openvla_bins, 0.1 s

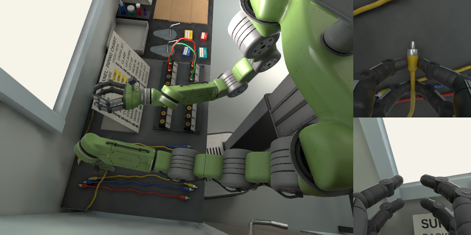R -273 -75 743, -99 0 -13, -7 -82 57, 22, tips 19 -19 147, 18 19 147, -18 19 147, -18 -19 147. L -287 205 911, -5 43 90, 95 29 -9, 6, tips 19 11 145, 18 -11 145, -18 -3 145, -18 5 146. Base. Camera 1776, 3 -39 -92

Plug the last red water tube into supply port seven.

128 128 128 128 128 128 45 128 128 128 128 128 128 128 128 128 128 128 128 128 128 128 128 128 128 0 128 128 128 128 128 128 128 128 128 128 128 128 128 128 128
